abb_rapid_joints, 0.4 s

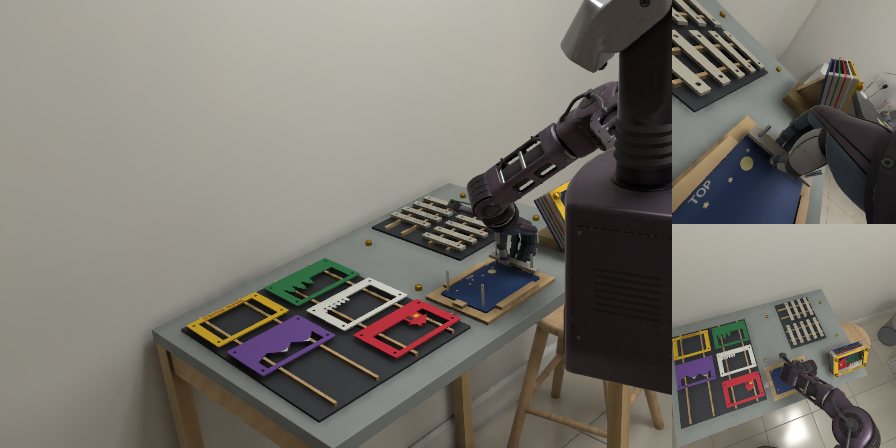R joints 90 69 -129 80 60 -70 133, 413 -539 36, 5 -2 -100, -22 -97 0, 12, tips 12 27 104, 17 51 105, 3 51 105, -11 50 103, -24 47 92. Torso joints 681. Base. Camera -137 863 834, 51 -75 -42, -85 -51 -11
MoveAbsJ [89.7,68.5,-128.8,80.2,59.5,-69.6,132.6], vmax, fine, tool0;
g_MoveTo 11.7;
Set_thumb [12.1,26.9,104.4];
Set_index [17.1,51.5,105.3];
Set_middle [3.0,50.9,105.2];
Set_ring [-10.6,50.4,102.7];
Set_little [-23.6,46.9,91.8];
Set_torso [681.3];
Set_base [0.0,0.0,0.0];

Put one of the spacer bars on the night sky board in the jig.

MoveAbsJ [88.5,67.8,-129.2,79.2,59.6,-68.3,133.4], vmax, fine, tool0;
g_MoveTo 0.0;
Set_thumb [12.6,34.4,101.9];
Set_index [17.0,46.7,103.9];
Set_middle [3.4,47.8,104.0];
Set_ring [-10.2,48.2,101.6];
Set_little [-23.5,46.8,91.8];
Set_torso [679.2];
Set_base [0.1,-0.1,0.0];
